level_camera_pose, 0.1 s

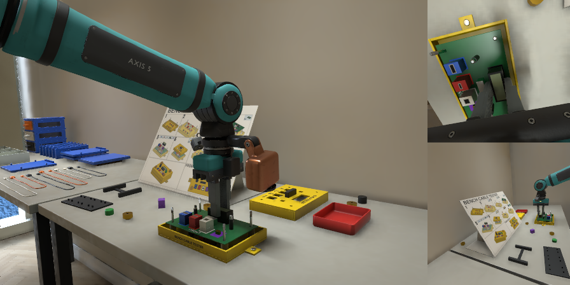R 8 228 650, 0 100 0, 67 -1 75, 21. Camera 281, 0 13 99, 100 3 0
R502557413500600500567499575021

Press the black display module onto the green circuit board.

R502559413500600500567500575010
